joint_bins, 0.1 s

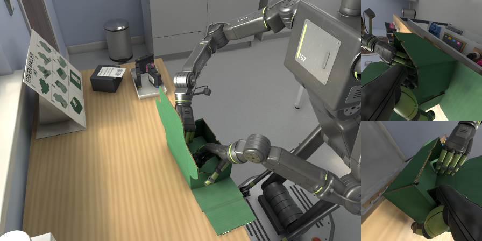R joints 52 41 -72 92 -102 46 120, 494 -108 821, 34 -1 -94, -5 100 -3, 40, tips 16 19 125, 21 73 125, 4 75 125, -12 76 121, -28 77 109. L joints 15 25 -31 112 -143 61 108, 476 84 851, 69 6 -73, 4 99 12, 65, tips 15 -2 123, 20 -85 125, 4 -79 125, -13 -80 122, -29 -84 111. Torso joints 454. Base. Camera 723 672 1641, -21 -72 -66, -96 29 -1

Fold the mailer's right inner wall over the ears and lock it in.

128 128 128 128 128 128 128 112 128 128 128 128 128 128 128 128 128 128 128 128 128 128 128 135 130 132 134 138 144 135 174 128 126 128 128 128 128 128 128 128 128 127 128 129 126 127 128 128 128 128
